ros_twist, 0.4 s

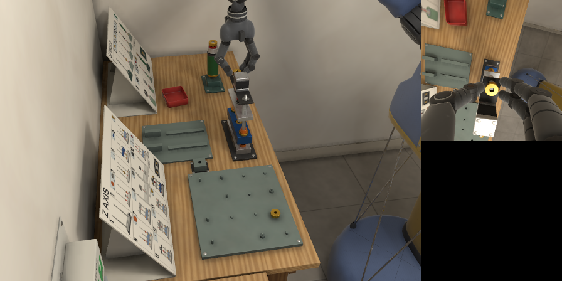R 675 -289 235, -3 1 -100, -99 -14 3, 29, tips 0 -26 176, 15 25 178, -15 25 178. Base. Camera 961 933 976, -12 -76 -64, -99 16 0

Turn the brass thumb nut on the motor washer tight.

twist: {linear: {x: 0.051, y: -0.015, z: 0.004}, angular: {x: -0.01, y: -0.05, z: 0.00}}
gripper: {position: 0.029}
thumb: {thumb_x: 0.000, thumb_y: 0.000, thumb_z: 0.000}
index: {index_x: 0.000, index_y: 0.000, index_z: 0.000}
middle: {middle_x: 0.000, middle_y: 0.000, middle_z: 0.000}
cmd_vel: {linear: {x: 0.000, y: 0.000}, angular: {z: 0.003}}
